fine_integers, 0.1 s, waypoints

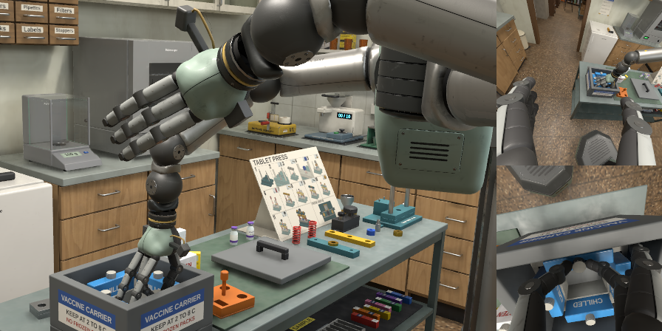R 572 -55 133, 3 3 -100, 49 87 4, 19, tips 0 -20 144, 23 81 144, 0 18 146, -23 81 144. L 380 380 567, 73 -45 -52, -44 -89 14, 126, tips 0 76 145, 23 -74 147, 0 -74 147, -23 -74 147. Base. Camera 87 1114 678, 24 -95 -20, -97 -25 5
57153,-5456,13281,7982,30129,589,1949,0,-1964,14382,2303,8149,14407,0,1754,14577,-2303,8148,14407,38033,38041,56708,24319,-4723,12993,12610,0,7575,14485,2303,-7408,14653,0,-7408,14653,-2303,-7408,14653,0,0,0

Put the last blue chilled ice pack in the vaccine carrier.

57093,-5447,13841,7986,30131,592,3684,0,-3120,14481,2303,9049,13856,0,2811,14625,-2303,9048,13857,38053,38069,56708,24320,-4739,13005,12610,0,7576,14485,2303,-7410,14652,0,-7410,14652,-2303,-7410,14652,1,72,5
